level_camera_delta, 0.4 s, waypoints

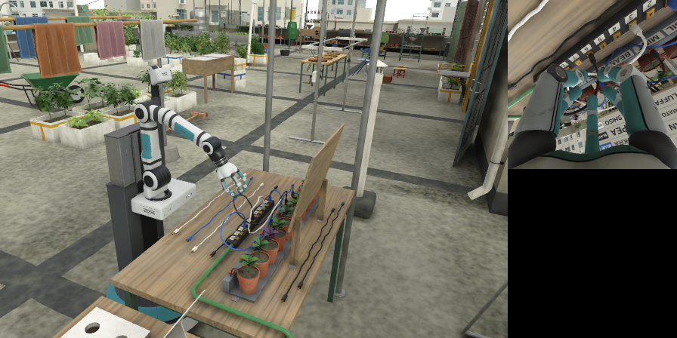R -51 812 1574, 50 84 -19, 78 -53 -32, 34, tips 0 -25 147, 24 -8 147, 15 21 147, -15 20 147, -24 -8 147. Base. Camera 983, 1 40 92, 100 -3 0

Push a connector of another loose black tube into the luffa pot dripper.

R457411483493464519497t500501500i499501500m499499500r501499500l501501500 B500500500
